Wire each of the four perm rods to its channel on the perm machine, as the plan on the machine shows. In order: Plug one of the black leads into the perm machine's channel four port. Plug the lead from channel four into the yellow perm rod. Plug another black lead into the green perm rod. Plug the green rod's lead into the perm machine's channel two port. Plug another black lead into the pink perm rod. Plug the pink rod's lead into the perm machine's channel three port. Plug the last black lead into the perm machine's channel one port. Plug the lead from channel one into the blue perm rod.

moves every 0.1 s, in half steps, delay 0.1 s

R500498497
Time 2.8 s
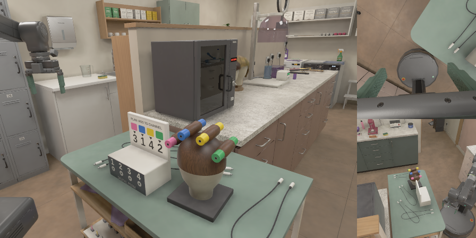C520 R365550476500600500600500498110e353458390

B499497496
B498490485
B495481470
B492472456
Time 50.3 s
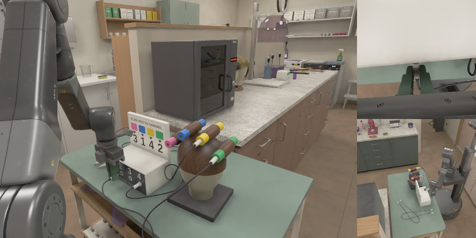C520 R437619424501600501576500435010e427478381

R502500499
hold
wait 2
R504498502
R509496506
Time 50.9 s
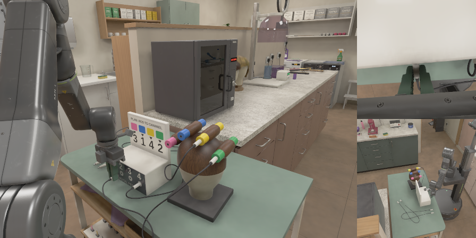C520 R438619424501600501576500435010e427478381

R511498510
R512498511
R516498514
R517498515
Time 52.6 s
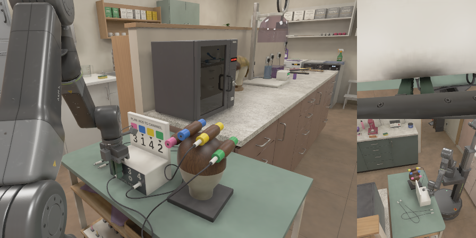C520 R441619427501600501576500435010e429479383

hold
hold
R501498497
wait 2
R497482495
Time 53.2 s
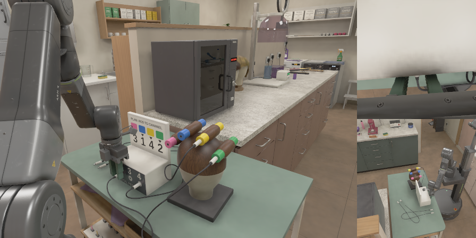C520 R440619427501600501576500435028e428479382

R494460490
R493430485500504500500
R498406485500508500500
R515392505500514500500
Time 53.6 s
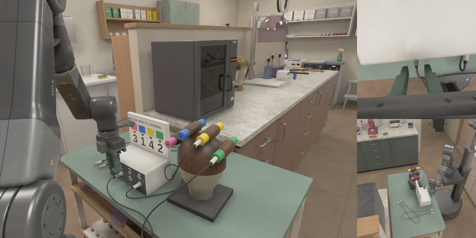C520 R439608425501600501574500433028e429474375

R536392527500520500500
R549396540500522500500
R552398545500524500500
R553400547498528501500
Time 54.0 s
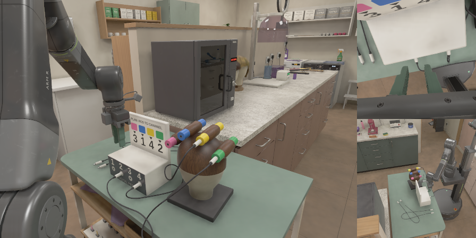C520 R447584431501600501564500423028e433466362

R555404550498530501500
R562416558500532500500
R571432564500532500500
R581468570500532500500
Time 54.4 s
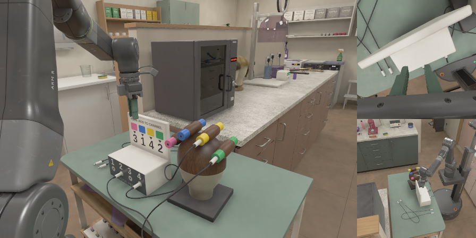C520 R459565443500600500544500410028e438465361

R586502574500534500500
R583536573500534500500
R578558569502532499500
R573574560502532499500
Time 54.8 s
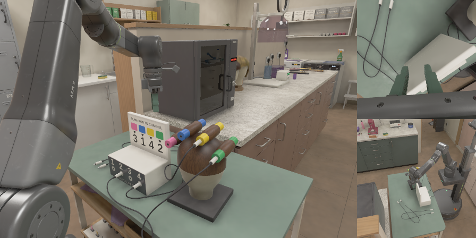C520 R478567459500600500520500402028e446474376

R567582555502532499500
R563590552502530499500
R560594550502528499500
R556596548502526499500
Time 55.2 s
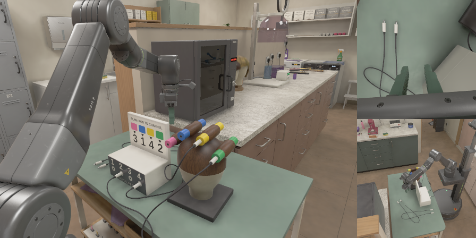C520 R492586472500600500497500400028e455490392

R555596546502526499500
R552596541500522500500
R546590535500516500500
R533566526503512501500
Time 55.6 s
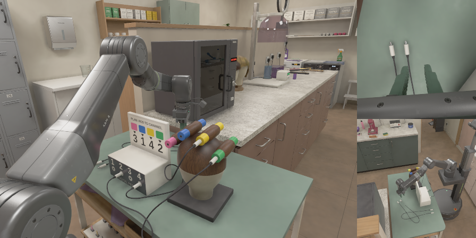C520 R504607482500600499479499402028e463510405

R520540516
R509516506502502499500
hold
hold
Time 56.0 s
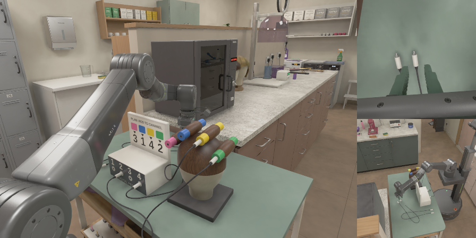C520 R508615486500600500475500403028e467521410

R501498497
R501500497
R499512498500498500500
R500524500500496500500
R500542500500494500500
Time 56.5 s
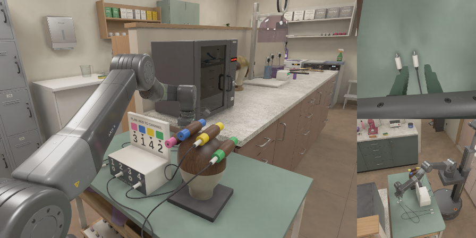C520 R508616486500600500476500403028e467522410

R500552500500492500500
R500542500
R499526498
hold
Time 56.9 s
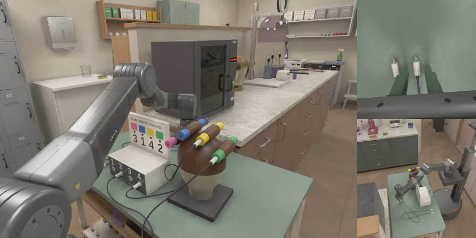C520 R508626486500600499480499402028e467528412

hold
R501498497
R501498497502500499472
hold
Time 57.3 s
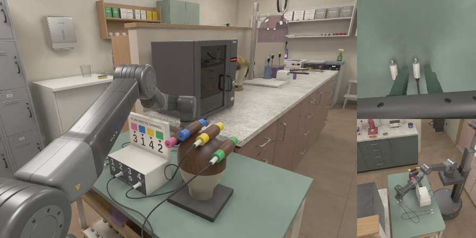C520 R508627486500600500480500402028e467529413

hold
hold
hold
hold
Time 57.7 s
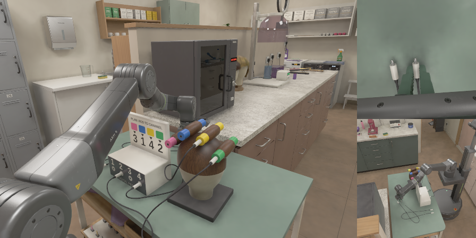C520 R508627486500600500480500402010e467528413

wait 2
R501482497
R500462496500498500500
R501434483500488500500
R501414468500476500500
R505402452500462500500
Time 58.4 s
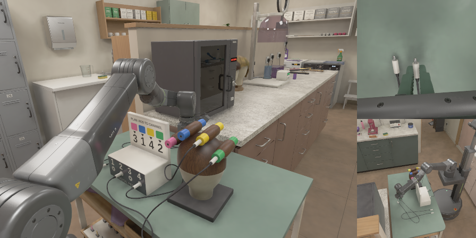C520 R508622486501600500482500402010e467523410

R506404437500450500500
R505406429500442500500
R502408428499438498500
R499410427499436498500
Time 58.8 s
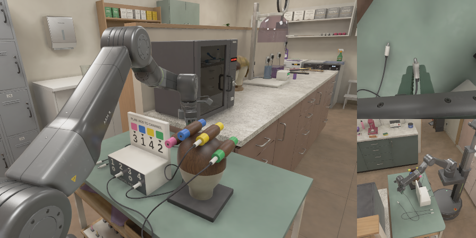C520 R509599473501600501519501402010e466502399

R493412424497434499500
R485414422498438501500
R476418421500442500500
R469424416500450500500
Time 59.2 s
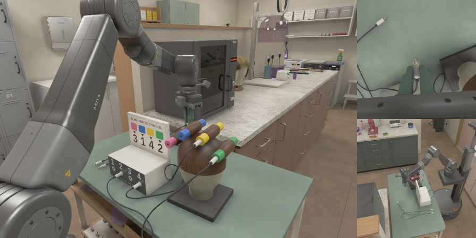C520 R508582459501600501558500419010e462484384

R460432414500462500500
R452446412500478500500
R444462410
R437480407
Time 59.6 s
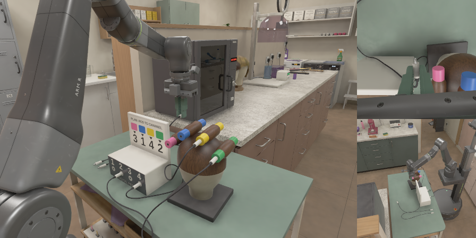C520 R499566438501600502582501443010e455469365

R434498407
R434514407
R439526406
R456534403
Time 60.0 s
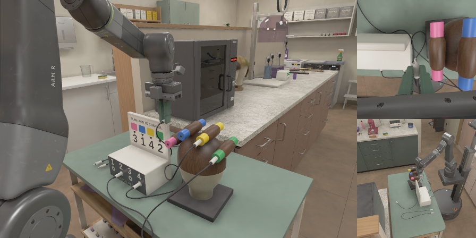C520 R485565418501600502583500444010e446460346

R477540403
R505542417
R525538437
R531526474
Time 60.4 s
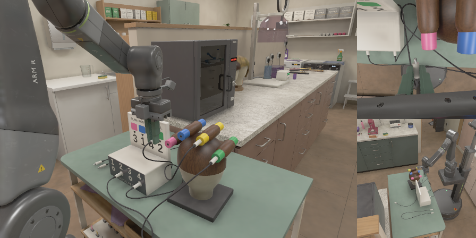C520 R480573398501600502583501444010e443457335

R525512503
R514502510
R505500504499500498500
R500498500
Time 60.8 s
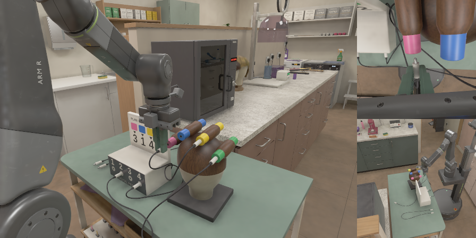C520 R485577396501600502583501444010e445458337

hold
hold
hold
R501500506
R505500511
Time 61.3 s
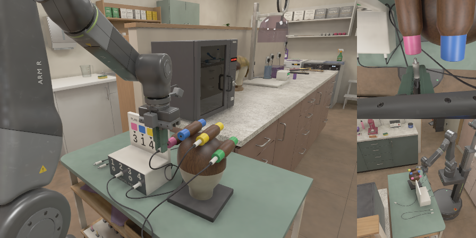C520 R485577396501600502583500443010e445458338

R507500515
R510500515
R511500514
R512498516
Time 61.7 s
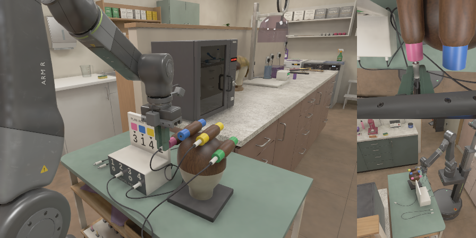C520 R486577399501600501582500443010e446459340

R512500516
R512500516
R510500513
R508500509
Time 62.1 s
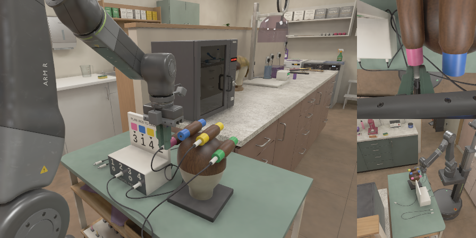C520 R487577400500600500583500443010e447459342

R502500503
R499500498
R498500497
hold
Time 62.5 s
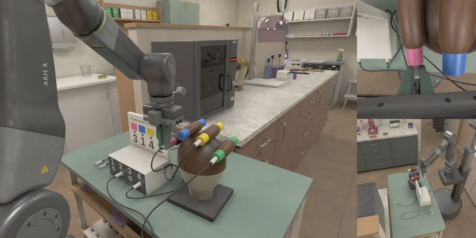C520 R487577400501600501582500443010e447459341

hold
R498500497500500500518
hold
hold
hold
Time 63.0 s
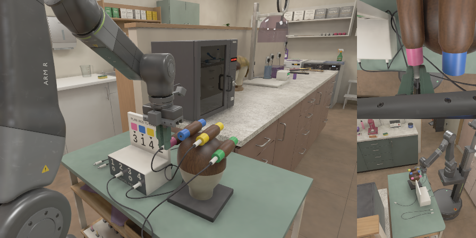C520 R487577400501600502582500443014e446459341

hold
hold
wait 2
R498484497500500500494
R498466501
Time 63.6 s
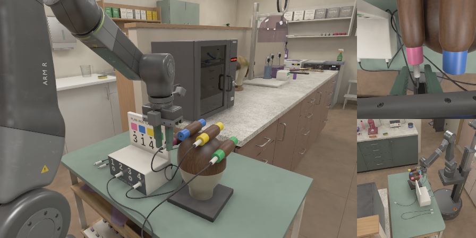C520 R487577400501600501582500443028e446459341

R502448522501502502500
R510440550501504502500
R518446578503510501500
R523460597503516501500
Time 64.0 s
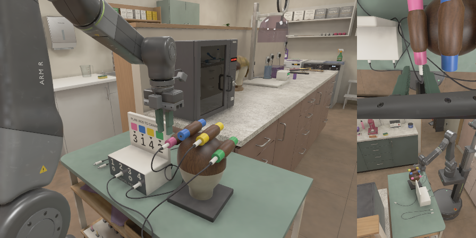C520 R488565408501600502581501441022e445458339

R528482605504520502500
R529500607505520504500
R532518605507522503500
R532532600506524501500
